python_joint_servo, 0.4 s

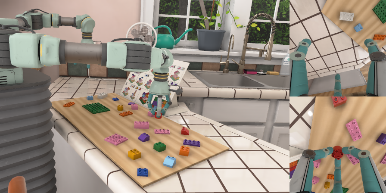R joints 89 38 -97 71 -118 98 16, 599 -296 68, 0 0 -100, -97 23 0, 25, tips 0 -22 145, 18 10 145, -17 10 144. L joints 106 39 -107 69 -110 107 -122, 600 319 193, 0 0 -100, -44 -90 0, 142, tips 0 82 147, 71 -41 147, -71 -41 147. Torso joints 353. Base. Camera -137 -999 442, 65 70 -28, 74 -67 5
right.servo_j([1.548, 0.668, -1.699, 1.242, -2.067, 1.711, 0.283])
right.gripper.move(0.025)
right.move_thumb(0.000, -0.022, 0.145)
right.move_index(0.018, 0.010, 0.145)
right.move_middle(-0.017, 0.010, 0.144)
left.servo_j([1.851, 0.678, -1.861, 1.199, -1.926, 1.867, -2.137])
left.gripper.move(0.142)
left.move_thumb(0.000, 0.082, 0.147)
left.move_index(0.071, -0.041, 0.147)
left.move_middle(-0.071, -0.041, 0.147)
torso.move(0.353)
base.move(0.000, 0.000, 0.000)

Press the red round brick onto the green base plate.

right.servo_j([1.744, 0.600, -1.686, 1.433, -2.046, 1.906, 0.406])
right.gripper.move(0.011)
right.move_thumb(0.000, -0.004, 0.135)
right.move_index(-0.005, -0.004, 0.130)
right.move_middle(0.006, -0.003, 0.130)
left.servo_j([1.851, 0.678, -1.861, 1.197, -1.925, 1.867, -2.138])
